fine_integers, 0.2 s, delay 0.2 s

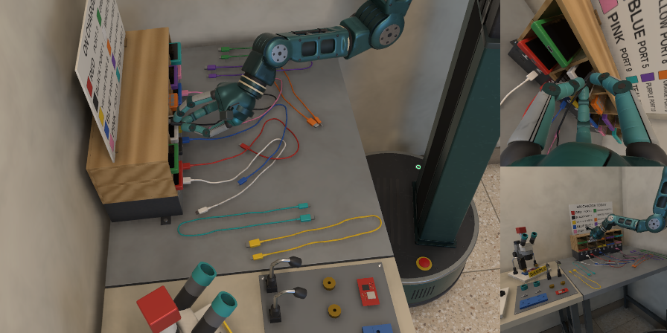R 552 291 183, 89 21 -40, 39 -80 46, 10, tips 0 -7 153, 18 10 156, -10 6 155. Base. Camera 245 1081 1058, 13 -61 -78, -99 -14 -6
55210,29095,18319,23249,9141,16254,954,0,-723,15288,1794,1036,15572,-976,564,15520,0,0,0

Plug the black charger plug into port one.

55006,28999,19272,23242,9133,16271,615,0,-888,15122,1738,992,15552,-376,264,15220,-4,0,3
